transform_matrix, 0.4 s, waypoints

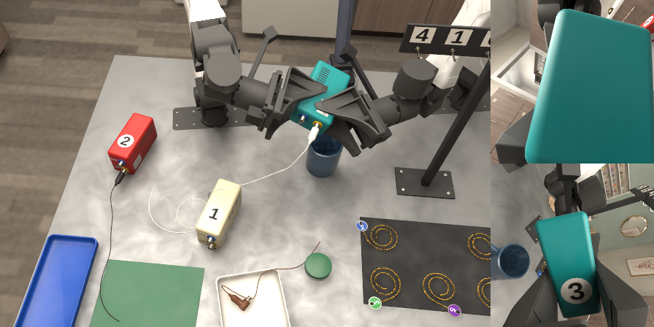R 209 -104 217, 28 93 -23, 20 18 96, 50. L 243 -111 211, 39 -91 12, -22 -22 -95, 50. Camera 785 -270 850, -57 3 -82, 7 100 -1
right matrix: -0.937 0.203 0.283 0.209 0.320 0.180 0.930 -0.104 0.138 0.962 -0.233 0.217; gripper: 0.050
left matrix: -0.894 -0.220 0.390 0.243 -0.345 -0.218 -0.913 -0.111 0.286 -0.951 0.119 0.211; gripper: 0.050

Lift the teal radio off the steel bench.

right matrix: -0.936 0.205 0.285 0.209 0.322 0.181 0.929 -0.104 0.139 0.962 -0.236 0.218; gripper: 0.075
left matrix: -0.896 -0.211 0.390 0.244 -0.345 -0.220 -0.912 -0.112 0.278 -0.952 0.124 0.210; gripper: 0.040
